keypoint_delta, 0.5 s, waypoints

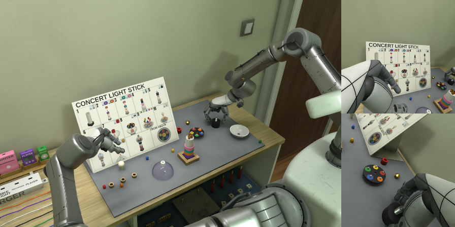R 248 943 1241, 0 100 0, -95 0 30, 52, tips 13 17 134, 25 85 135, 7 85 135, -11 43 71. L -157 741 815, 62 71 33, 46 0 -89, 13, tips 15 -30 134, 16 -71 135, 7 -47 80, -11 -43 71. Base. Camera 986, 2 59 81, 100 -3 0

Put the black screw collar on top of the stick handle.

R500502500495500502505500499t501504500i500497500m500496500r500500500 L500499500498501503502501495t500500500i500501500m500500500r500500500 B500500500
